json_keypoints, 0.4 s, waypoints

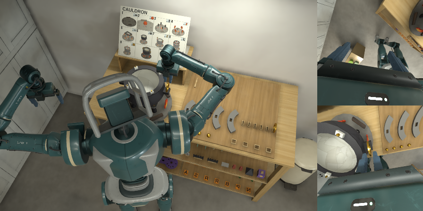R 451 -216 286, 0 0 -100, -38 -92 0, 17. L 299 364 403, 0 0 -100, 0 -100 0, 110. Base. Camera -483 -111 1469, 55 -3 -84, -10 -99 -4
{"right": {"points": [451.3, -216.0, 406.4, 457.9, -198.5, 286.4, 443.6, -233.0, 286.4]}, "left": {"points": [298.7, 363.9, 522.6, 298.8, 298.8, 402.6, 298.7, 428.8, 402.6]}, "base": [0.0, 0.0, 0.000]}

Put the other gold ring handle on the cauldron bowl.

{"right": {"points": [433.4, -284.2, 406.4, 440.8, -267.1, 286.4, 426.4, -301.6, 286.5]}, "left": {"points": [298.6, 363.5, 522.7, 298.7, 298.5, 402.7, 298.5, 428.5, 402.7]}, "base": [-0.1, 0.1, 0.000]}
